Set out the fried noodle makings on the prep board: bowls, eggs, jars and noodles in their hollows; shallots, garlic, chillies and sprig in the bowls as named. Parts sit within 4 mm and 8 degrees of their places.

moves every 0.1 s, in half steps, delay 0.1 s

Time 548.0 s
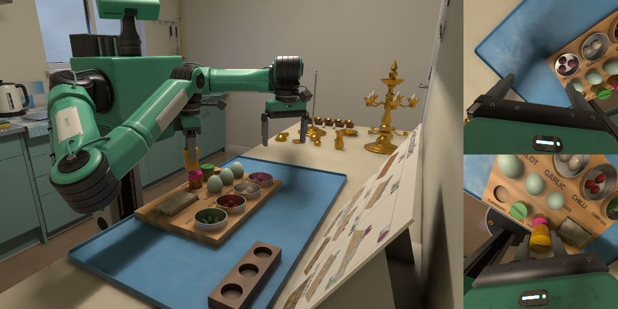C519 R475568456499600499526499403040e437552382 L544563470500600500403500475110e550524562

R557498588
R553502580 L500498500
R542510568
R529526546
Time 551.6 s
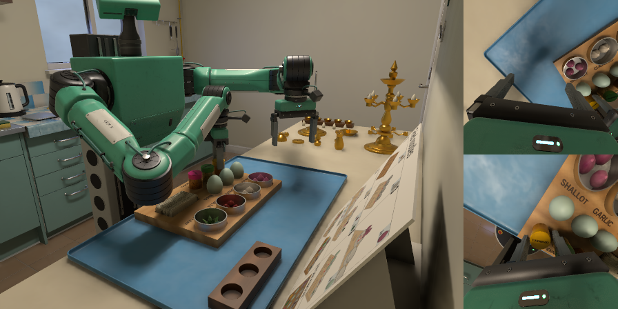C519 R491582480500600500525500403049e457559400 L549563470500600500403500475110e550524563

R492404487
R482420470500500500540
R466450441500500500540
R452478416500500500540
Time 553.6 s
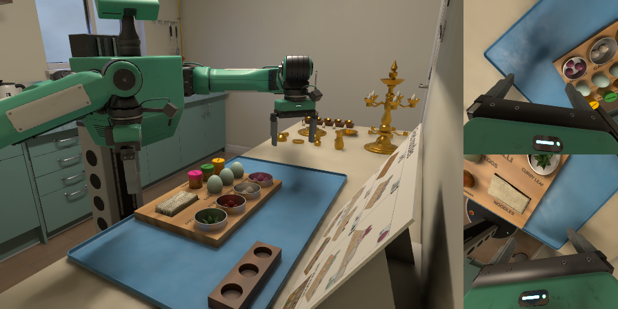C519 R449562400501600500525500403110e368537367 L549563470500600500403500475110e550524562

hold
hold
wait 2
L499496502500500500460
L496492502500506500460
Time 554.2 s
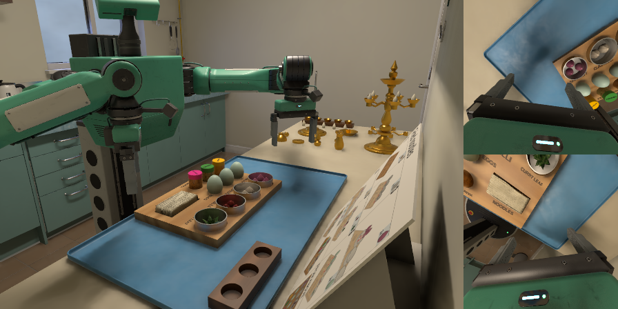C519 R449562400501600500525500403110e367536367 L549563470500600500403500475110e550524562

L490488500500514500460
L482488494500524500460
L473488490500534500461
L468492489500538500500
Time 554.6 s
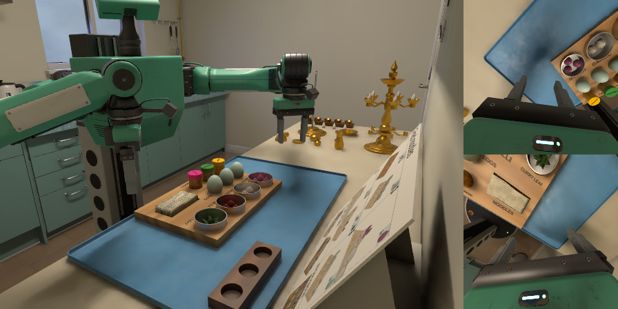C519 R449562400501600500525500403110e367536367 L547561469500600500401500485048e550523561

L468496489500538500500
L468498489500538500500
L468500489500536500500
L468500489499536502500
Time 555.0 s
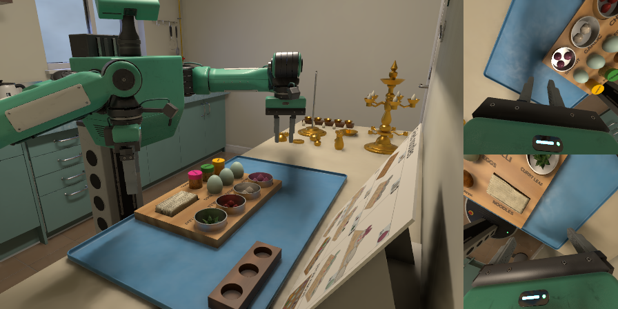C519 R449562400501600500525500403110e367536367 L540560466501600500401501513030e550522557

L468498489499538502500
L468498489500538500500
L468498489498538499500
L468498489498538499500
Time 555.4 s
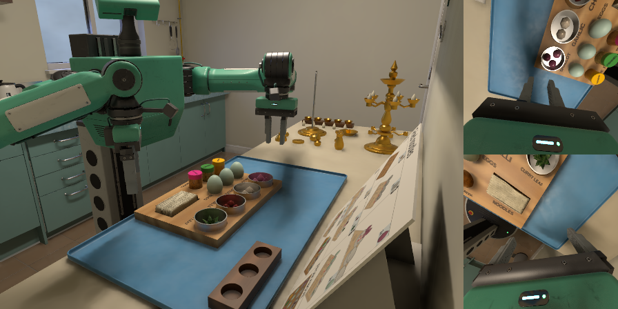C519 R449562400501600500525500403110e367536367 L533561463500600500409500540030e549523554

L468500489500536500500
L468504489500536500500
L469516488500538500500
L469544488500538500500
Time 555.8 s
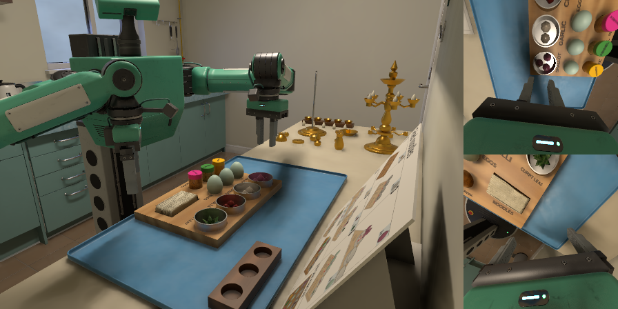C519 R449562400501600500525500403110e367536367 L526561460501600500423501564030e548523549

L470568490500536500500
L475582494500532500500
L481576496500526500500
L490552497500514500500
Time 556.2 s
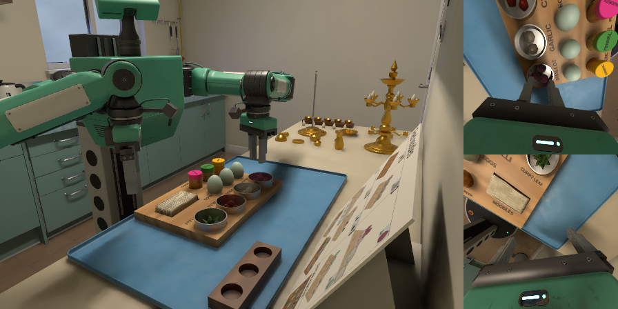C519 R449562400501600500525500403110e367537367 L520575457501600500444501583030e547530546

L497526500499506502500
hold
hold
L499498502
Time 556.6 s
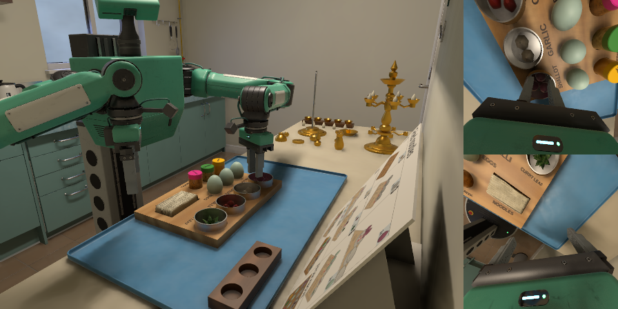C519 R449562400501600500525500403110e367536367 L519582457500600500450500587030e546534546

hold
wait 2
L501498506
L505500506501500498500
L505506506
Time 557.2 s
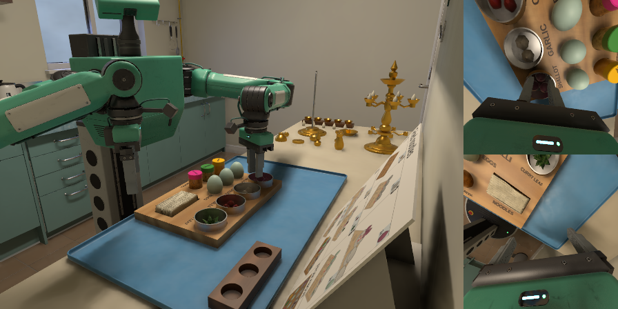C519 R449562400501600500525500403110e367536367 L519582457500600500450500587030e546534546

L504514505
L502522504
L500526503
L500524503
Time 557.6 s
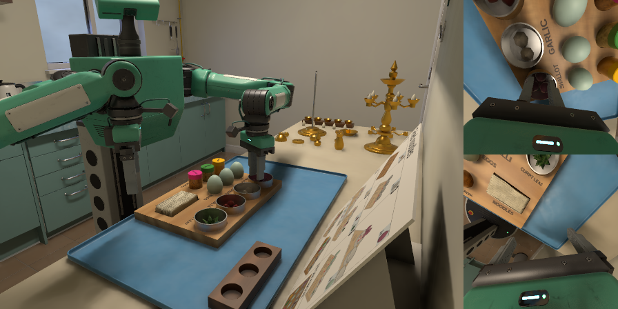C519 R449562400501600500525500403110e367536367 L520585457501600500450500587030e546535546

L500516503
L500508503
L498502503498500499494
hold
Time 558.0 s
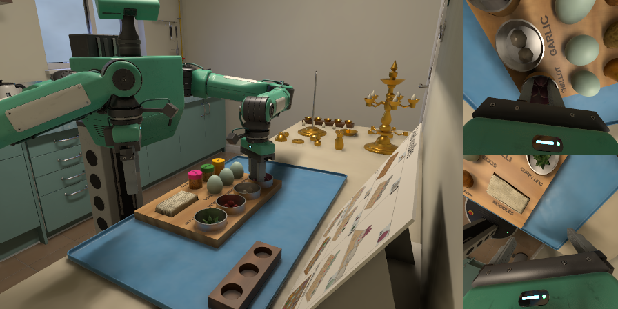C519 R449562400501600500525500403110e367536367 L520590457501600500450500587030e546537547

L499498502500500500497
L502498504
L504498505
L504498505500500500496
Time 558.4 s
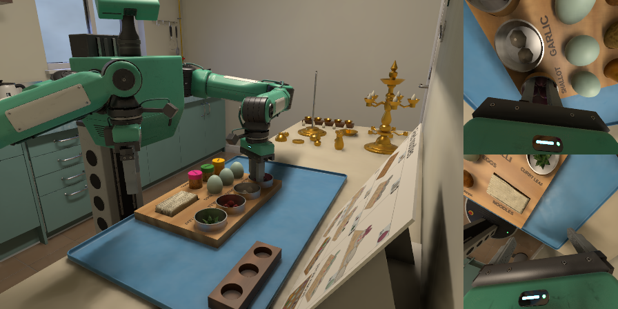C519 R449562400501600500525500403110e367536367 L520590457501600500450500587024e546538547

L502498504500500500509
hold
L499498502500500500510
L499498502500500500505
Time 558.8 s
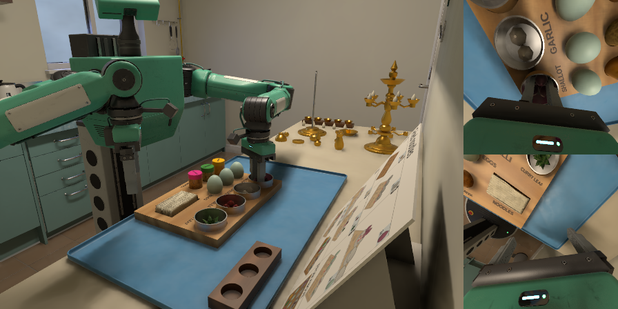C519 R449562400501600500525500403110e367536367 L521590458501600500450500587025e546537547

hold
hold
hold
L500494503
L500486503
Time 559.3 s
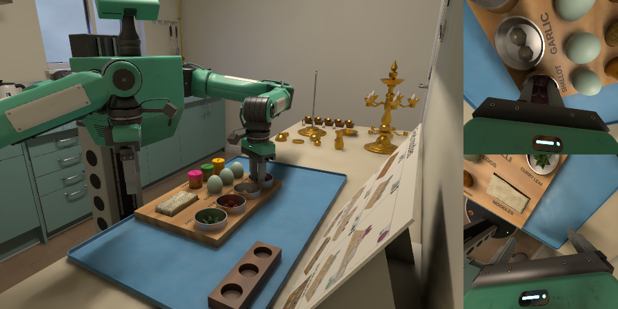C519 R449562400501600500525500403110e367536367 L521590458501600501450500587030e546537547

L498476503
L498468503
L499468502
L499478502
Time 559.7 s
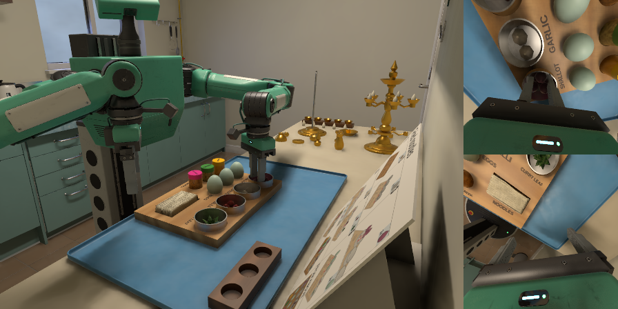C519 R449562400501600500525500403110e367536367 L521585458501600501450500587030e547535547

L500488503
L500494503
hold
hold
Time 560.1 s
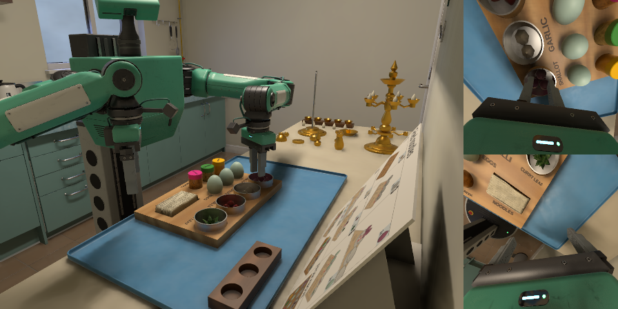C519 R449562400501600500525500403110e367537367 L521582458501600501450500587030e547534547

hold
R500498503500500500460 L499494502
R506498505500504500460 L500484503
R517498507500510500460 L502464504498498499500
R538500515500518500460 L507432510497492500500
R560504523500526500460 L520416520499486502540
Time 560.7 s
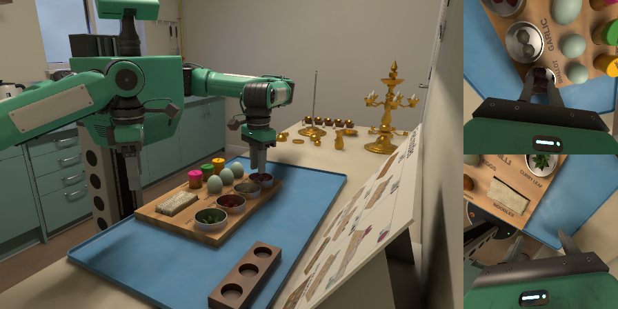C519 R451562400500600500522500402066e370538367 L521579458501600500449500586030e547532547

R576510528499530502480 L543426533500476500540
R585518529499532502500 L560452546500466500540
R588528532500534500500 L568474552499462502540
R588536532498534499500 L569492555499462502539
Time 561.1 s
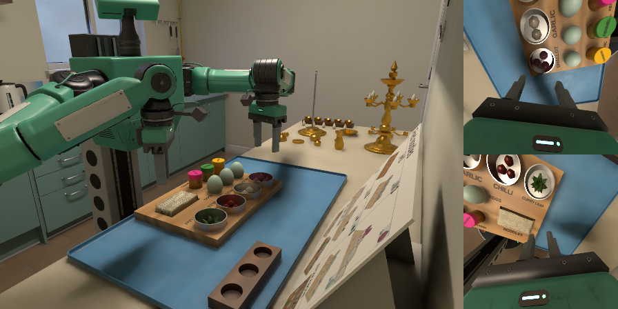C519 R466565405499600500500500400025e390545366 L530564464501600500435501576071e549524554

R586542531498534499500 L566500553500464500500
R589546530498534499500 L559500548500466500500
R589544530498534499500 L541498532500474500500
R585538529500532497500 L521498518500486500500
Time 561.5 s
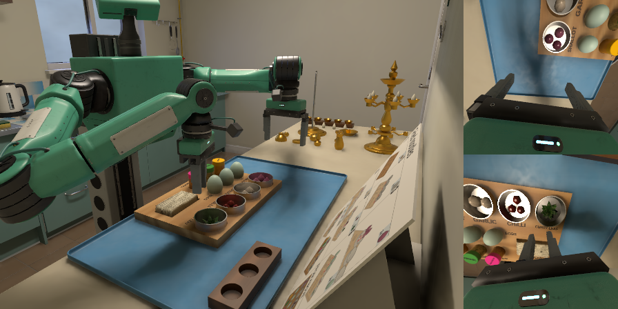C519 R486574412499600500475500403025e410552371 L544563475500600499417501556110e551525567

R574530524500530497500 L507498507501494498500
R559520521498528499500
R537508514500518500500 L497498500500500500500
R517502507501508498500
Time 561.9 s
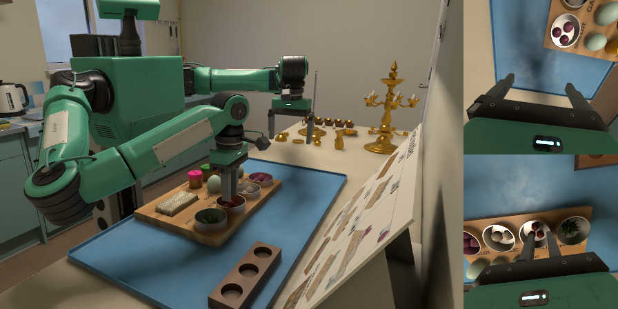C519 R502581418499600500453499412025e425557377 L547563477501600500413501550110e551525569

R503500502500504497500
hold
hold
hold
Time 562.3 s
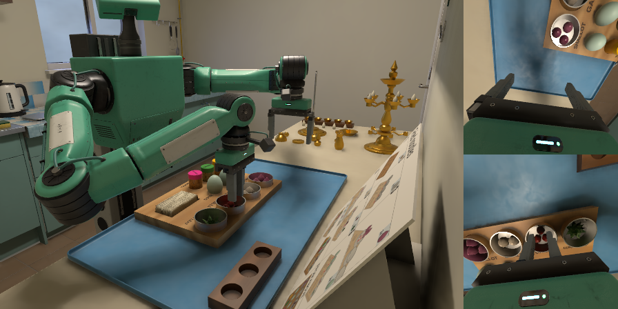C519 R504582418500600500449500414025e427557378 L547563477500600499413500550110e551525570

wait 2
R500498500500504500500
R500500500500508500500
R500500500500512500500
R500502500500512500500
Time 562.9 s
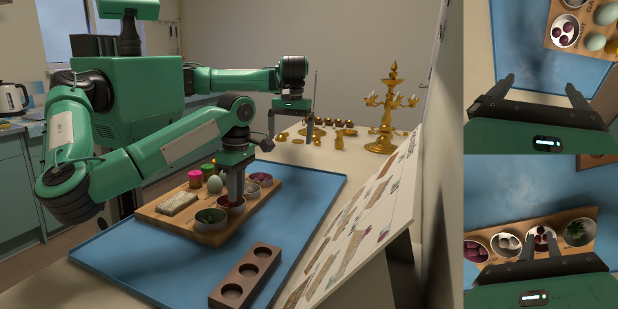C519 R505582418500600500447500415025e427557378 L547563477500600499413500550110e551525570

R500512500500510500500
R499522502
R499528502
R497528500
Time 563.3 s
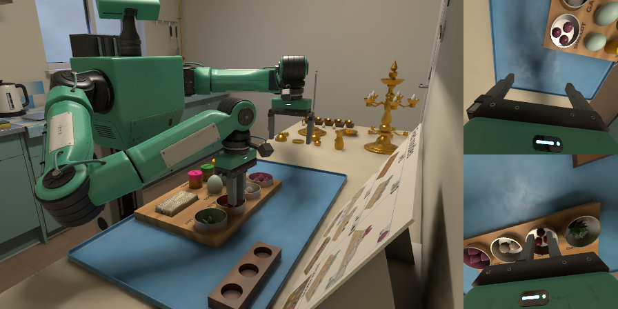C519 R505585418500600500441500419025e426559379 L547563477500600499413500550110e551525569

R497522500
R499514502
R499506502
R499502502500500500493
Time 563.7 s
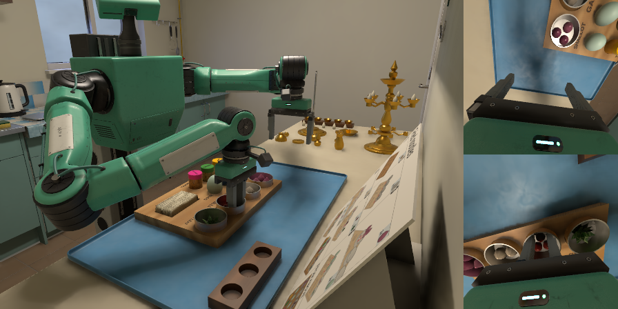C519 R505590418500600500441500419025e425561379 L547563477500600499413500550110e551525569

hold
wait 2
R499498502500500500496
R498498503
R496498505
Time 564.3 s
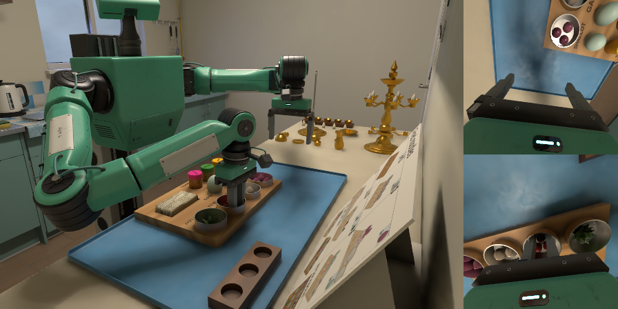C519 R505590418499600500441500419020e425561379 L547563477500600499413500550110e551525569

R496498505
hold
hold
R499498502500500500510
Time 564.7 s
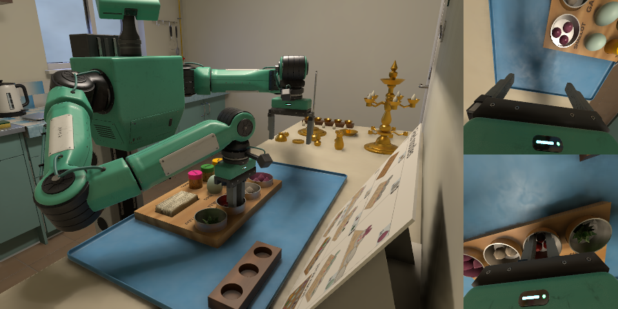C519 R505590419499600500441500419020e425561379 L547563477500600499413500550110e551525569

R499498502500500500505
R499496502500500500492
R499490502
R499480502500500500503
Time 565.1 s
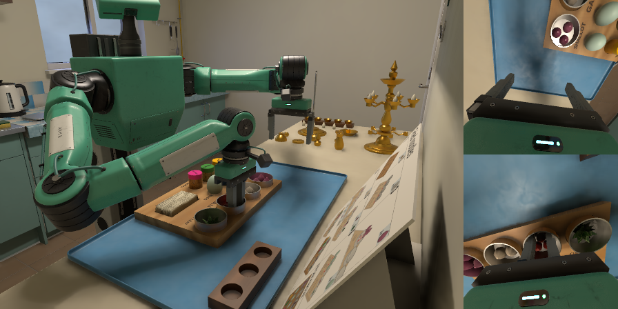C519 R505590419499600500441500419022e425561379 L547563477500600499413500550110e551525569

R499466502
R499460502
R499466502
R499480502
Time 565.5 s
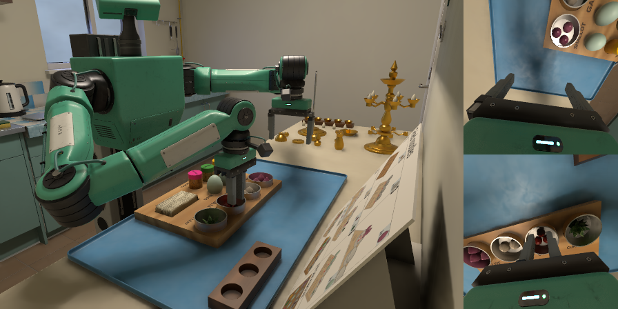C519 R505583419499600500441500419025e427558379 L547563477500600499413500550110e551525569

R499490502
hold
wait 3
R497494500498500499540
R498484499498500499540
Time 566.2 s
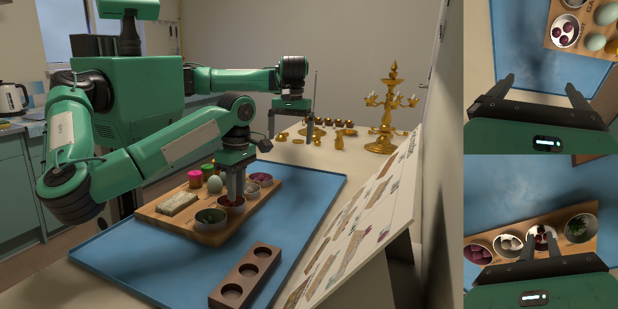C519 R505582419499600500441500419025e427557379 L547563477500600499413500550110e551525569

R496464495500500500540
R489432485500500500540
R479414465500500500537
R467424444
